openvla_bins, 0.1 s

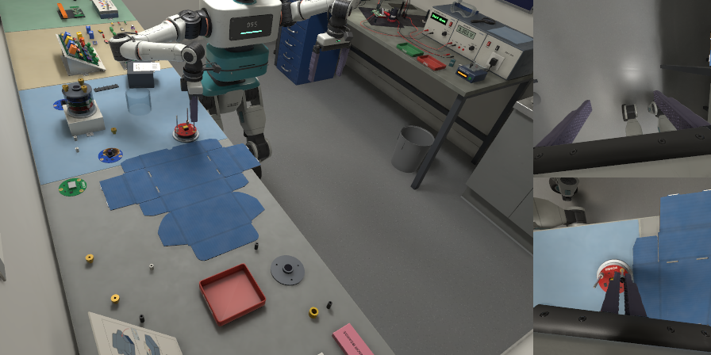R -276 -229 1456, -12 72 68, 26 68 -68, 9. L 234 -408 1528, -12 73 68, -86 27 -44, 128. Base. Camera 948, 11 -73 -68

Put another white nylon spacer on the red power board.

127 135 134 128 128 128 1 128 128 128 128 128 128 255 128 128 128
